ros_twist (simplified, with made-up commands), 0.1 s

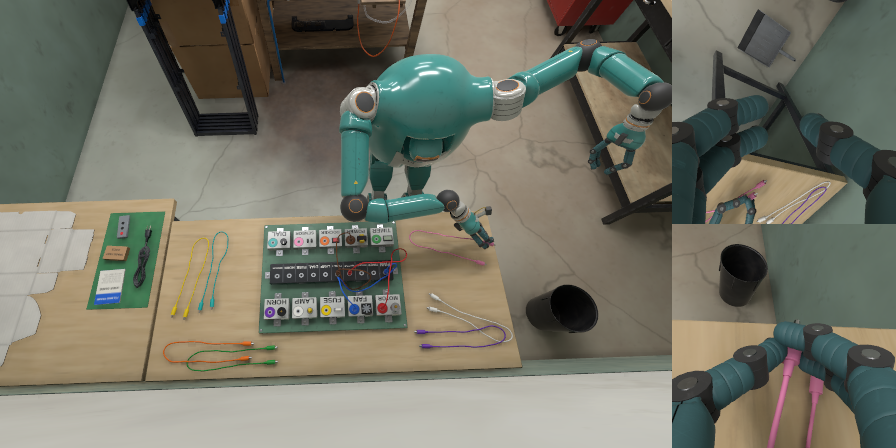R 451 203 894, 38 72 -58, 89 -12 43, 0, tips 0 -6 143, 12 2 145, -12 16 147. L 277 542 1064, 33 -1 -94, 81 51 28, 21, tips 0 19 146, 12 -18 147, -12 -18 147. Base. Camera 802 -335 1951, -38 1 -93, 4 100 -1

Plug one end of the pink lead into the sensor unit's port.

right_twist: {linear: {x: -0.005, y: -0.140, z: 0.171}, angular: {x: 0.20, y: 0.51, z: -0.49}}
right_gripper: {position: 0.000}
right_thumb: {thumb_x: 0.000, thumb_y: 0.000, thumb_z: 0.000}
right_index: {index_x: 0.000, index_y: 0.000, index_z: 0.000}
right_middle: {middle_x: 0.000, middle_y: 0.000, middle_z: 0.000}
left_twist: {linear: {x: 0.000, y: 0.000, z: 0.000}, angular: {x: 0.00, y: 0.00, z: 0.00}}
left_gripper: {position: 0.021}
left_thumb: {thumb_x: 0.000, thumb_y: 0.000, thumb_z: 0.000}
left_index: {index_x: 0.000, index_y: 0.000, index_z: 0.000}
left_middle: {middle_x: 0.000, middle_y: 0.000, middle_z: 0.000}
cmd_vel: {linear: {x: 0.000, y: 0.000}, angular: {z: 0.00}}
